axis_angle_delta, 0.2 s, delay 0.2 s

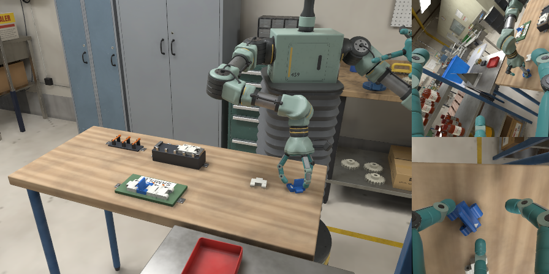R 561 -98 947, 31 5 -95, 62 -76 16, 77, tips 0 -47 146, 40 23 146, -40 23 146. L 377 222 1320, 49 -86 -12, -83 -42 -37, 142, tips 0 82 147, 71 -41 147, -71 -41 147. Base. Camera 1535 -383 1571, -90 -2 -43, -2 100 -1

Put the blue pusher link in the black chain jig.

right position: 0.1 0.2 -0.9; rotation: 0.29 -0.31 0.91 0.7; gripper: 7.7; thumb: 0.0 0.0 0.0; index: 0.0 0.0 0.0; middle: 0.0 0.0 0.0
left position: 0.0 -0.1 0.0; rotation: 0.45 -0.85 -0.26 0.1
base: 0.0 0.0 0.0
